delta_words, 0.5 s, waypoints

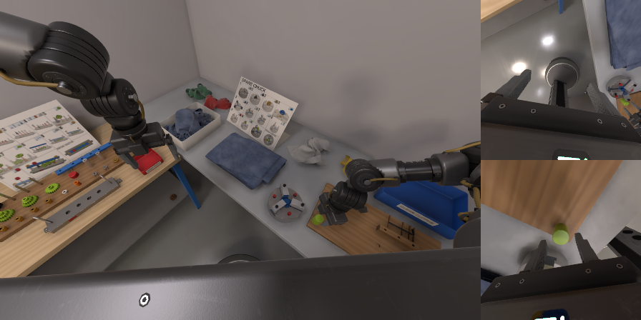R 341 678 212, 0 100 0, 6 0 -100, 54. L -259 393 293, 0 100 0, 96 0 28, 110. Base. Camera 762, 0 80 60, 100 0 0

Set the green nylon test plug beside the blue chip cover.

R down 25 tipaway 0 L right 0 B500500500
